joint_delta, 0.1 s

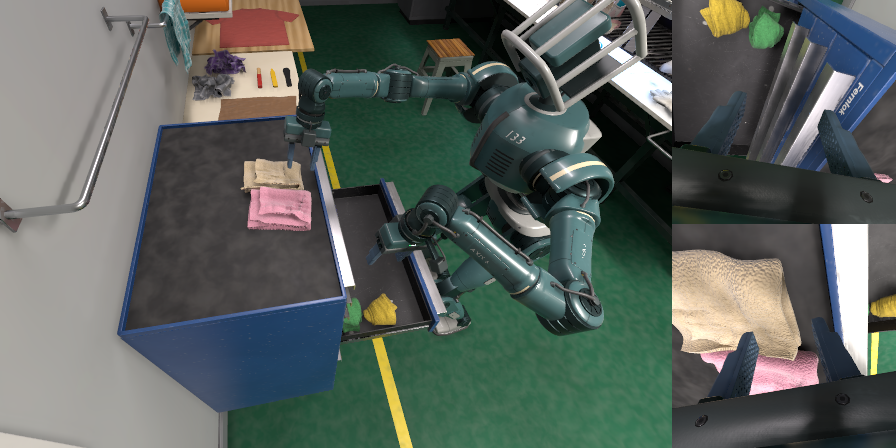R joints 98 -1 -67 32 75 -94 -55, 649 -34 1022, 21 15 -97, -98 6 -20, 50. L joints 89 58 -67 101 90 -95 -41, 497 271 995, 25 -14 -96, 97 11 24, 67. Torso joints 304. Base. Camera 712 651 1639, -15 -60 -79, -98 19 4

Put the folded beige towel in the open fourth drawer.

R504473499438496514473500 L519487513474514479430497
